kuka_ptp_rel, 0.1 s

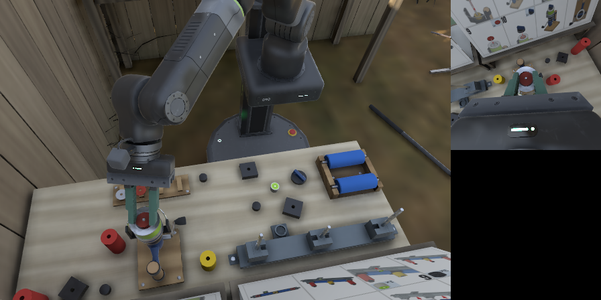R joints 38 44 62 25 39 140, 629 -438 191, 62 -14 -77, -22 -98 0, 28. Torso joints 469. Camera 868 -321 750, -55 9 -83, 14 99 1

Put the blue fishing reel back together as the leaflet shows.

GRIP(41.4)
